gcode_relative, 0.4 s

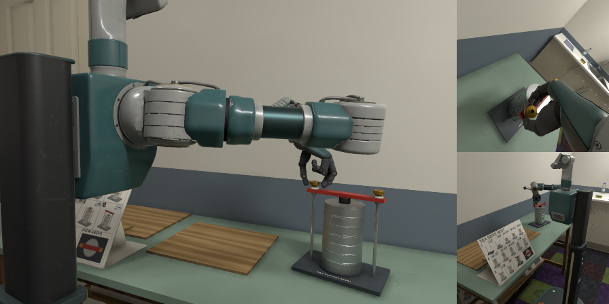R 529 -287 248, 0 2 -100, 34 -94 -2, 34, tips 15 22 125, 23 70 125, 6 71 126, -10 40 62, -21 40 56. Base. Camera -368 -553 416, 84 53 -10, 53 -85 2

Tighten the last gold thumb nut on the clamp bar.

G91 G1 X0.3 Y0.1 Z0.1 A0.0 B0.1 C2.0 S33.2
M100 (ring) 0.1 -0.2 3.0
M100 (little) -0.6 0.1 2.2
